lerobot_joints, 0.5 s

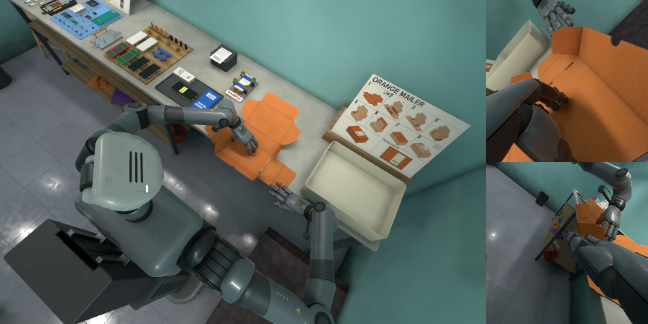R joints 1 79 -18 107 125 -58 -81, 435 -307 799, 6 22 -97, 16 96 23, 28, tips 58 103 74, 33 143 96, 6 153 102, -22 144 96. L joints 47 41 -53 97 80 -59 -40, 560 22 817, 10 -1 -100, -1 100 -1, 96, tips 18 8 122, 29 -106 123, 6 -107 125, -18 -107 121. Torso joints 614. Base. Camera 55 -236 1775, 41 19 -89, 59 -80 10
{"right_j1.pos": 1.4, "right_j2.pos": 78.7, "right_j3.pos": -18.3, "right_j4.pos": 106.8, "right_j5.pos": 124.7, "right_j6.pos": -58.1, "right_j7.pos": -80.7, "right_grip.pos": 30, "right_thumb_x.pos": 58.0, "right_thumb_y.pos": 102.8, "right_thumb_z.pos": 74.0, "right_index_x.pos": 33.3, "right_index_y.pos": 142.5, "right_index_z.pos": 96.1, "right_middle_x.pos": 5.6, "right_middle_y.pos": 152.8, "right_middle_z.pos": 101.8, "right_ring_x.pos": -21.9, "right_ring_y.pos": 144.0, "right_ring_z.pos": 96.5, "left_j1.pos": 46.8, "left_j2.pos": 41.3, "left_j3.pos": -53.0, "left_j4.pos": 97.4, "left_j5.pos": 80.4, "left_j6.pos": -59.2, "left_j7.pos": -40.1, "left_grip.pos": 100, "left_thumb_x.pos": 17.6, "left_thumb_y.pos": 8.3, "left_thumb_z.pos": 121.9, "left_index_x.pos": 29.1, "left_index_y.pos": -106.5, "left_index_z.pos": 123.3, "left_middle_x.pos": 5.6, "left_middle_y.pos": -107.1, "left_middle_z.pos": 124.7, "left_ring_x.pos": -18.0, "left_ring_y.pos": -107.3, "left_ring_z.pos": 120.9, "t1.pos": 614.5, "forward.pos": 0.0, "left.pos": 0.0, "turn_left.pos": 0.0}

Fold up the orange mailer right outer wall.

{"right_j1.pos": -1.3, "right_j2.pos": 65.1, "right_j3.pos": -19.1, "right_j4.pos": 89.8, "right_j5.pos": 132.5, "right_j6.pos": -64.7, "right_j7.pos": -99.7, "right_grip.pos": 29, "right_thumb_x.pos": 57.8, "right_thumb_y.pos": 102.5, "right_thumb_z.pos": 74.0, "right_index_x.pos": 33.4, "right_index_y.pos": 142.2, "right_index_z.pos": 96.0, "right_middle_x.pos": 5.6, "right_middle_y.pos": 152.7, "right_middle_z.pos": 101.9, "right_ring_x.pos": -21.8, "right_ring_y.pos": 144.1, "right_ring_z.pos": 96.5, "left_j1.pos": 47.0, "left_j2.pos": 40.9, "left_j3.pos": -53.5, "left_j4.pos": 96.6, "left_j5.pos": 80.0, "left_j6.pos": -59.4, "left_j7.pos": -40.0, "left_grip.pos": 100, "left_thumb_x.pos": 17.3, "left_thumb_y.pos": 7.4, "left_thumb_z.pos": 122.5, "left_index_x.pos": 29.5, "left_index_y.pos": -106.5, "left_index_z.pos": 123.6, "left_middle_x.pos": 5.6, "left_middle_y.pos": -107.8, "left_middle_z.pos": 124.7, "left_ring_x.pos": -18.3, "left_ring_y.pos": -107.3, "left_ring_z.pos": 120.8, "t1.pos": 613.3, "forward.pos": 0.1, "left.pos": 0.0, "turn_left.pos": 0.0}
